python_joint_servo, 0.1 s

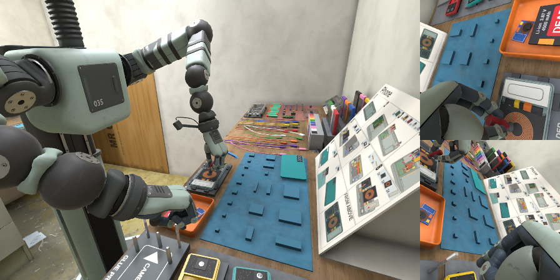R joints 140 53 0 119 -11 -3 -85, 462 -246 94, 14 14 -98, 69 69 20, 0, tips 18 37 68, 14 40 105, 5 36 63, -9 34 56. L joints 114 14 52 112 45 7 -31, 432 44 55, -24 20 -95, -79 53 31, 5, tips 12 -31 105, 20 -48 105, 5 -48 105, -9 -36 47. Torso joints 719. Base. Camera 614 -508 381, -29 88 -38, 95 29 -6
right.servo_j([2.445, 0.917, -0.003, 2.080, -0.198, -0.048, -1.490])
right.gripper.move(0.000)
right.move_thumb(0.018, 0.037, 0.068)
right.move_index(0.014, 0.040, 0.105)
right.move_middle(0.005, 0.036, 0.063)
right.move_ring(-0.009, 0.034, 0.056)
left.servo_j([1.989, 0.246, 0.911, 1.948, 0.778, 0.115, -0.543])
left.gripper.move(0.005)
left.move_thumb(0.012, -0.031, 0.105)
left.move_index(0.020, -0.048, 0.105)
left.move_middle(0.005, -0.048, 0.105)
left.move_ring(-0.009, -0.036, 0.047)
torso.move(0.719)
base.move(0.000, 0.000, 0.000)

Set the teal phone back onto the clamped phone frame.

right.servo_j([2.444, 0.917, -0.003, 2.078, -0.198, -0.049, -1.490])
right.move_index(0.014, 0.039, 0.104)
right.move_ring(-0.009, 0.033, 0.057)
left.servo_j([2.003, 0.267, 0.912, 1.995, 0.768, 0.168, -0.529])
left.gripper.move(0.000)
left.move_thumb(0.014, -0.039, 0.102)
left.move_index(0.019, -0.043, 0.103)
left.move_middle(0.005, -0.044, 0.104)
